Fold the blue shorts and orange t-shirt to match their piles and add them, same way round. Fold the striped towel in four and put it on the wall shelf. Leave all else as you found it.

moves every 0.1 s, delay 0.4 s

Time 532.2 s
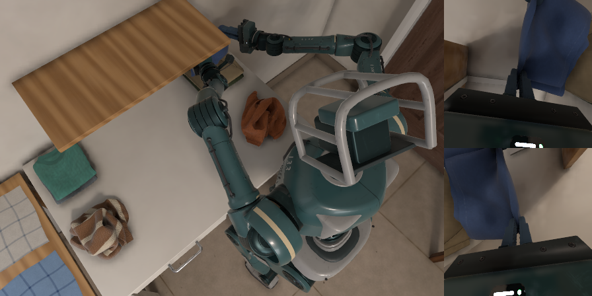C564 R505729482416520551486402516008e623705439 L480727461464520591514598484007e495670352

hold
hold
hold
hold
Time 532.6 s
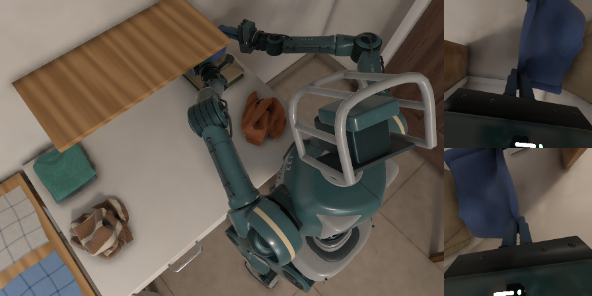C564 R505729482416520551486402516008e623705439 L480727461464520591514598484007e495670352

hold
hold
R498500503 L497501503
R495500507 L494501506
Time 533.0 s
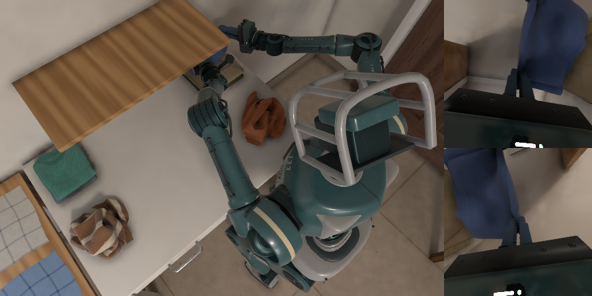C564 R505729482416520551486402516008e623705439 L480727461464520591514598484007e495670352

R491501511 L491502510
R489501513 L489501512
R488501513 L488502513
R489501513501501500500 L488502513
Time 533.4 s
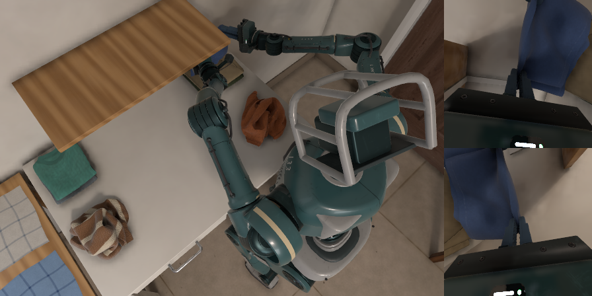C564 R504729484416520551486402516008e622705439 L479727463464520591514598484007e494671352

R491501511 L490502511
R494501508 L493501508
R497500504 L497500504
hold
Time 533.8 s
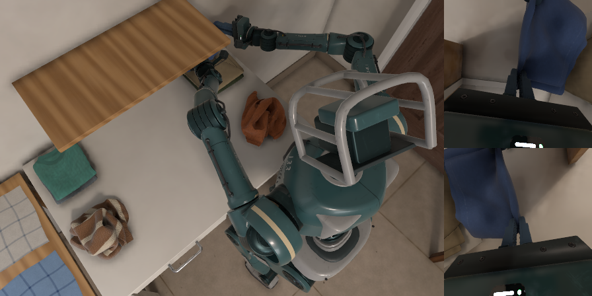C564 R499729489416520551486402516008e615705440 L474728468464520591514598484007e494677354

hold
R501500500
hold
L500500500
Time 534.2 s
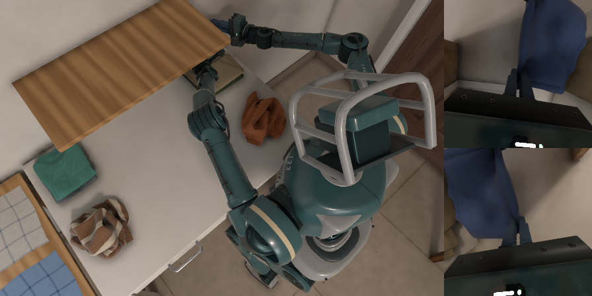C564 R497730492417520552486402516008e613705440 L472728470464520591514598484007e494680355

R501503499499500500500 L501502499499500500500
R503506498 L502506498
R504510496498500499500 L504510496498500499500e494504498
R505512495498500498500 L505513494498500498500e490506497
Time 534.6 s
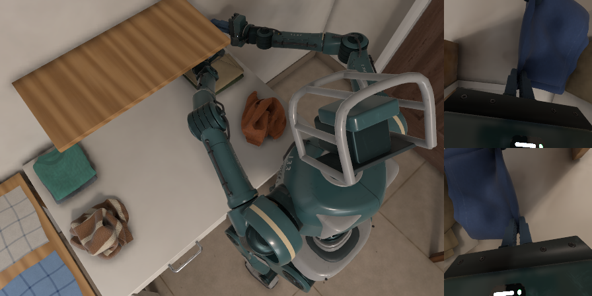C564 R497730491417520552486402516008e613705440 L472728470464520591514598484007e494680355

R506513494497500498500 L505513493497500498500e489505495
R507514493497500497500 L506513493497500498500e490505495
R508514493496500497500 L507513492497500497500e489505494
R507512492496500497500 L507513491496499497500e490505495
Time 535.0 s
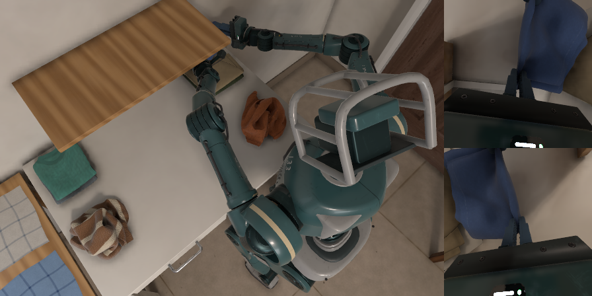C564 R499734490417522551485403518008e614706440 L474732469464523591515597482007e492682354

R508513492496500496500 L507513491495499496500e490505495
R508513492496500496500 L508512491495500496500e491503495
R508513492495500496500 L507512491496500496500e491503494
R508512491495500495500 L507513491495500496500e491506495
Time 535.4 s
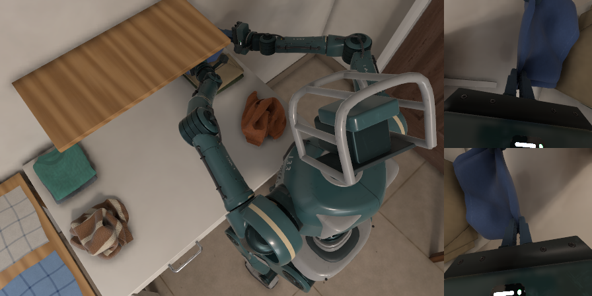C564 R502739486418528550481405523008e617706440 L477738465465529589519595477007e487684352

R508512491495500495500 L507513491495500496500e491507495
R508512492495500495500e502488501 L508512491495500495500e492505495
R508513492495500496500e500488501 L507512491495500495500
R507512492495500496500e502491500 L507511491495500496500
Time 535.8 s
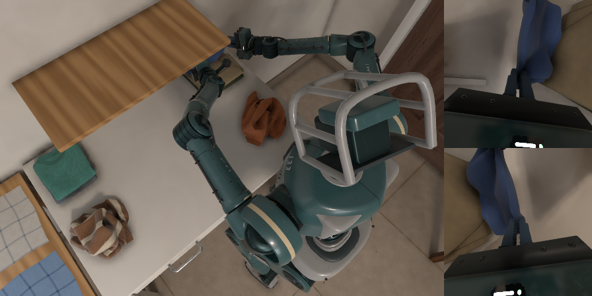C564 R505745483420537547475408530008e619702440 L480743462467537587525592470007e483686350

R507512493495500495500e500491501 L507511492495500496500
R507512492495500495500 L507511492495500496500
R507513492494500495500 L507513491494500495500
R507512492494500495500 L506511492494500495500e497501498
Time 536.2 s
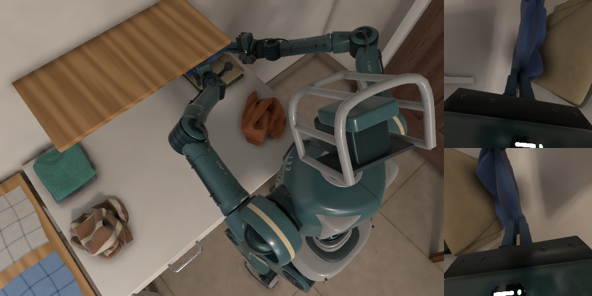C564 R508750479422545544470412537008e620698440 L483749458470546584531588463007e481687349

R507511492494500495500 L506511492494499495500e497504499
R507511492494500495500 L506512492494499495500e497504498
R507512493494500495500 L507512492494500495500e497502497
R507512492494500494500 L506511492494500495500e497503498
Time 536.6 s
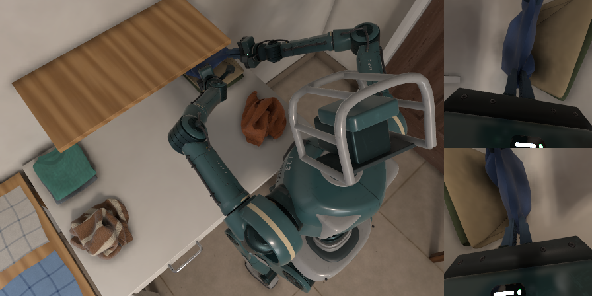C564 R512755475426554540464418544008e619694440 L487753454474554580536582456007e480687348

R507511492494500494500 L506511492493500495500e498502498
R507510493494500494500e494489499 L506511492493500495500e498504499
R506509495495500495500e497492499 L505508494495500496500
R504506496496500497500e497497500 L504506495496500497500
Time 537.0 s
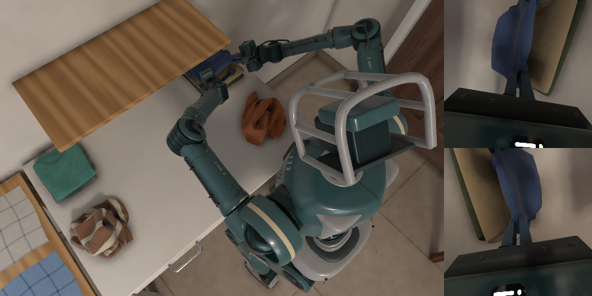C564 R515760472431563534457425551008e617689440 L489758451478563574543575449008e479688348

R502503498 L502503497498500498500
R501501499499500499500
hold
hold
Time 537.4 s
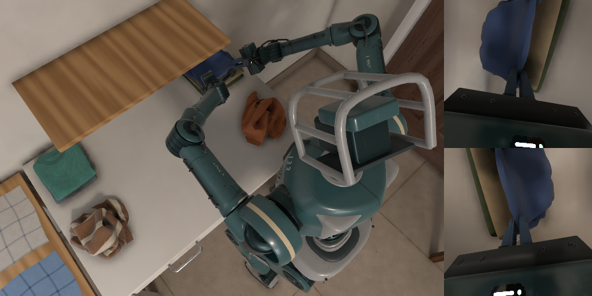C564 R517764469435570529453432557008e615686440 L492762448482570569547568443008e479689347

hold
R501501500 L500500499
R502501499e506505500 L501501498
R503501498e507510501 L502501497
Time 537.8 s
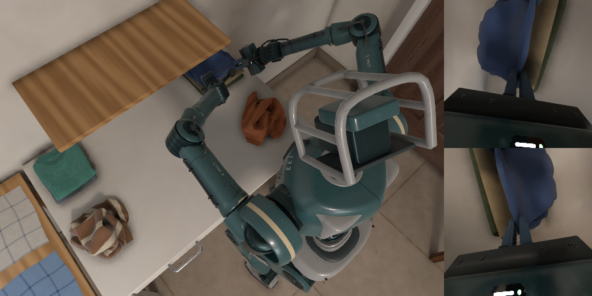C564 R517764469435571529452433557008e615686440 L492762448483571569547567443008e479689347

R504501497 L503501497
R504501497 L503501496
R504502497e507508500 L503502496
R503501497e507509500 L503501497
R503501498e505507500
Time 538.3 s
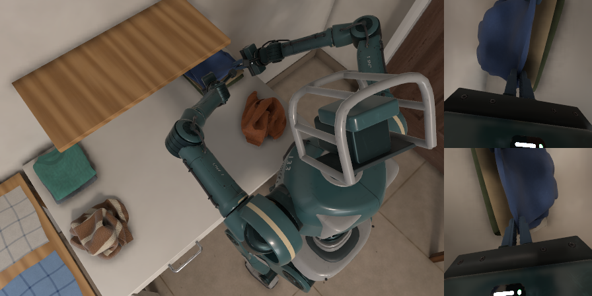C564 R518765468435571529452433557008e618688440 L493763447483571569547567443008e478689347

L501500499
hold
hold
hold
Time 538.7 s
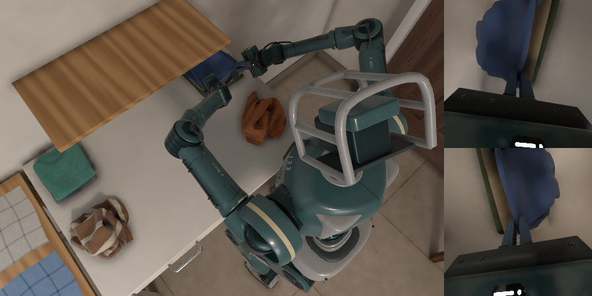C564 R519765467436571529452433557008e620691440 L494763446483571569547567443008e478689347

R499498502500500500510 L498499501500499500510
R497497503500500500522 L497497503500499500522
R496495503 L497495504
R497494503500500500530 L498493504500500499528
R499493501 L499492501
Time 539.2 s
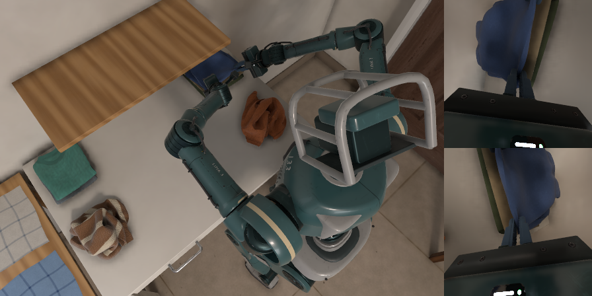C564 R519765467435571529452433557008e620691440 L494763446483571569547567443009e478689347

R502492499500500500518 L500492498500500500518
R504493497 L502494496
R505496496 L504496495
R505498496 L504497494
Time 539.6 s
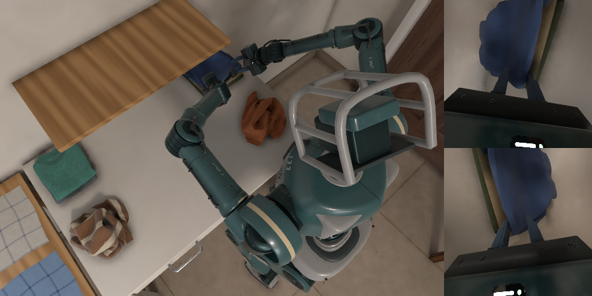C564 R518763469436571529452433557043e619690440 L493761447482571568548567443043e478688347

R505498496 L504498494500500500503
R506498495 L504498494
R506498495500500500503 L505498494
R506498494 L505498493
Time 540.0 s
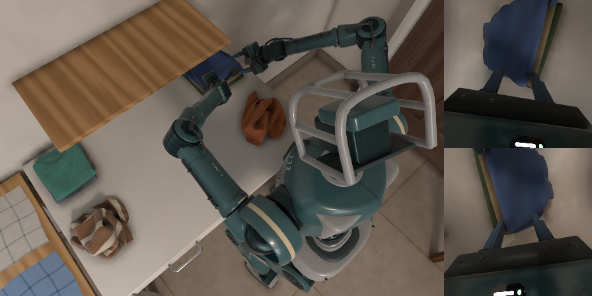C564 R520760467436571529452433557057e622689439 L494759445482571568548567443056e477686346

R507499494 L506499493
R507500493 L507499492
R507500492 L507500492
R506500493 L506500494e500494498
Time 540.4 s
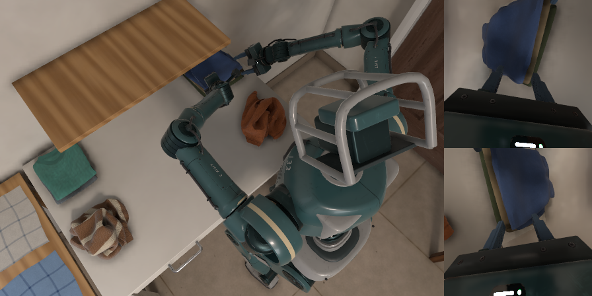C564 R522760465435571529452433557060e626689439 L496758443482571568548567443059e476685344

R505500495 L504500495
hold
hold
hold
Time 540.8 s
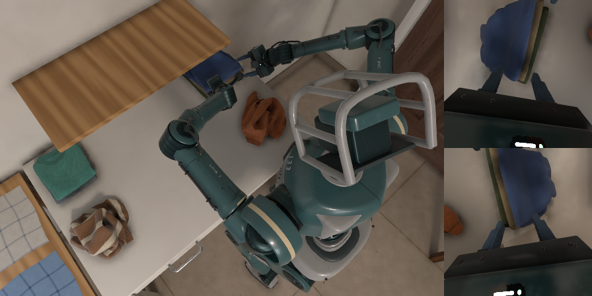C564 R525759462435571529452433557060e629690438 L499758439482571569548567443059e475683344

R504497497500500500503 L503497496499500500504
R508494493500500500508 L506493491499500499509
R512489489499500499500 L508488486499500499500
R514486488498500498504 L508486483499500498504
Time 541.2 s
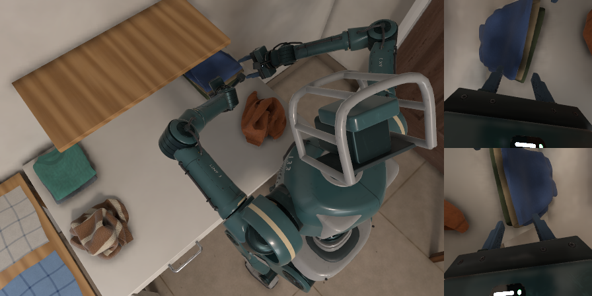C564 R526759461436571529452433557060e630690438 L499757438482571568548567443059e476683344

R514484488498499498500 L507484483498500498500
R513483490498499498504 L504483484498500498503
R512482492498500498500 L503481485498500498500
R510480493498500498503 L501480486497500498504
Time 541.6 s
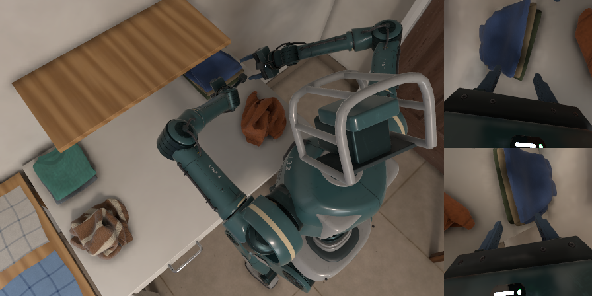C564 R530756458436572528452434558071e636689436 L502754434483572568549566442072e474679341

R509479494497500498500 L499479486497501498500e497480486
R508479495497500498500 L498479487498500498500
R506482496498500498500 L497482490498500499500
R503487498 L497487493498500499500
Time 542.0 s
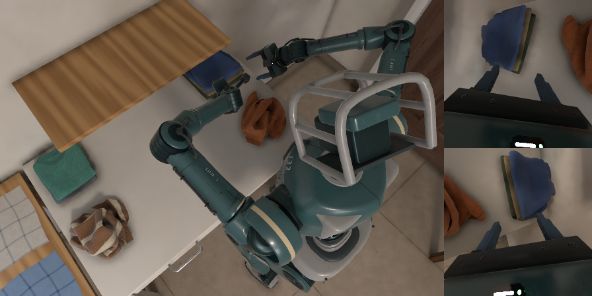C564 R536748454438574526450437559079e642686433 L504746427485574565551562441079e471672335

R501494499499500500500 L498493497
L500498499
R500500500
hold
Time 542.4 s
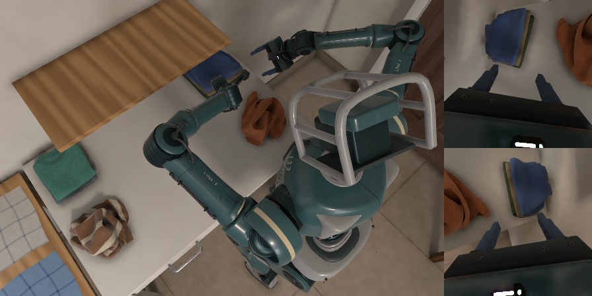C564 R539739452440577523448441561079e645685432 L503738422487577563552559438079e470666330

R501499500500500500503 L500500500500500500497
R506497502499500500500 L502501501498501498500
R512493503498499500504 L506501503497501497494
R520488504496498500500 L511502505495501495500
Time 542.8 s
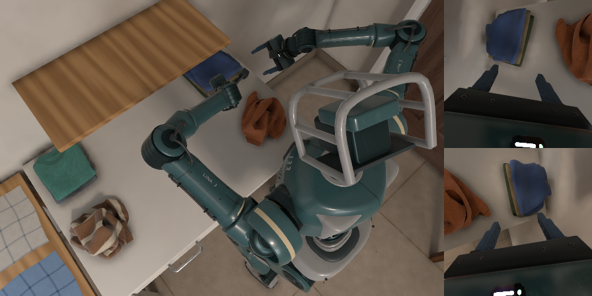C564 R539738451440577523448441562079e646685431 L502736421488577562552559438079e470665330

R525485504494498499503 L514503506493502493495
R527484503493497499500 L516503507492502493500
R526484502493497500503 L517504507493502493495
R526485500493497500500 L518505508493503493500
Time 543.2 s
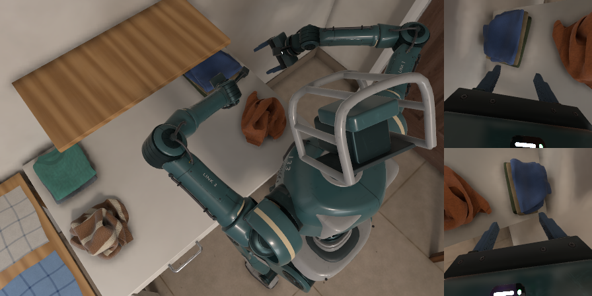C564 R544735453440577520447443563084e651686429 L505737422492580559554553435070e471666331

R524485499492497500500 L518505509493503494497
R523486497491497500500 L520507511492502494500
R523486496491497500505 L522508513493502494497
R523485494491496500500 L525511514493502494500
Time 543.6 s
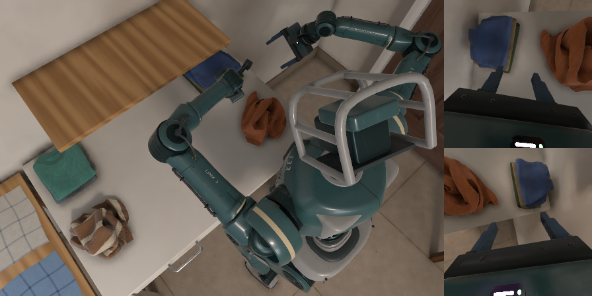C564 R555728453439579509444450566090e659691424 L512739425503587549556539427060e473670336

R522485493490495501503 L526514515493502493500
R521486492490495501500 L526517515493502493500
R520488490489495501504 L524518514493502494500
R518490488489495502500 L521519512493502495500
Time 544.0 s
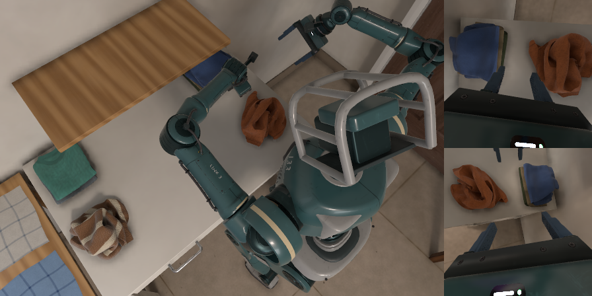C564 R566722452439579496441458569095e664694420 L522742431512591539557526422054e479677345

R517492486489495502505 L517520509494501495500
R516493485488496502500 L514523507494501496500
R515494484488497503503 L512524505495500497500
R513496486490498503500 L509521503496500497500
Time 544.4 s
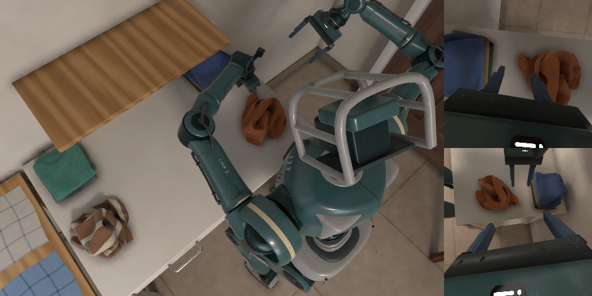C564 R574716447438575479437468571102e667696417 L533750437522593528556511418054e489687354

R509498490492498502500 L505516502497500498500
R504499495495499501500 L501509501
hold
hold
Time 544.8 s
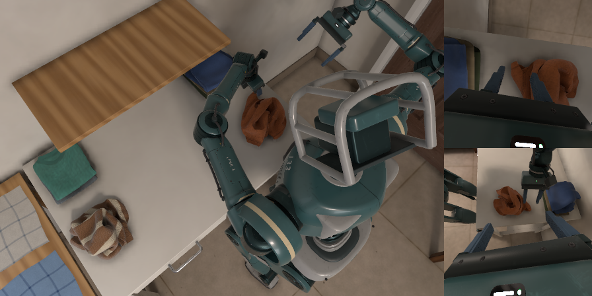C564 R581713441436568464435477572110e670699414 L538760439528594520556501417054e497696358

hold
L499502502500500500497
L498505503500500500496
L497508503
L497510503
